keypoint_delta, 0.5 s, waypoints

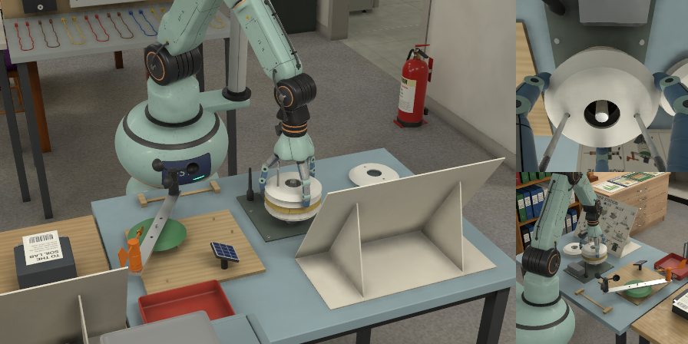R 85 875 1475, 1 100 0, 99 -1 -15, 131, tips 0 -73 146, 64 37 146, -63 37 146. Base. Camera 979, 0 49 87, 100 0 0

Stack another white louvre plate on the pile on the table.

R500490500515500498486500502t500503501i494496502m505497502 B500500500
